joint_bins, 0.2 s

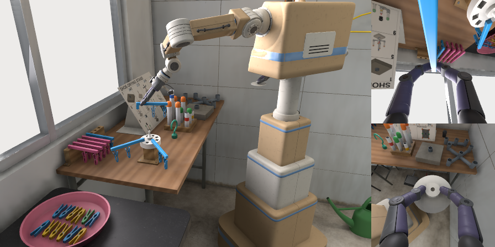R joints 24 53 -60 130 -25 -38 151, 338 -120 234, 49 58 -65, 76 -64 0, 26, tips 0 -23 146, 0 20 147. L joints 30 85 -54 107 -60 -50 79, 307 648 232, 27 58 -77, -91 42 0, 5, tips 0 12 145, 0 -9 146. Torso joints 679. Base. Camera -913 1078 648, 81 -44 -38, -48 -88 -1

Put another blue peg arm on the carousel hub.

128 128 128 128 128 128 128 23 128 128 128 128 128 128 128 128 128 127 129 128 127 0 128 128 128 128 128 128 128 125 93 125
